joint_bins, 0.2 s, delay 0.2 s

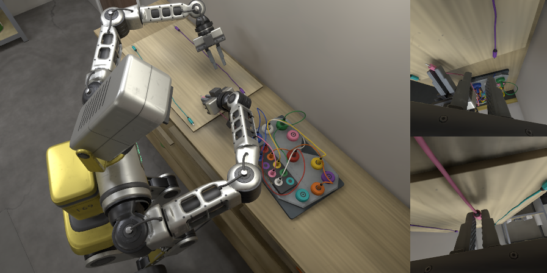R joints 93 -1 -99 72 137 -47 122, 397 220 40, -27 72 -64, -93 -36 -1, 11. L joints 118 69 -115 85 -41 72 -97, 483 304 112, 17 -67 -72, 93 -14 35, 24. Torso joints 244. Base. Camera 157 -435 928, 17 48 -86, 94 -35 -1

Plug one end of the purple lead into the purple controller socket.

139 142 134 135 122 107 95 0 126 120 130 120 135 129 133 55 127 128 128 128
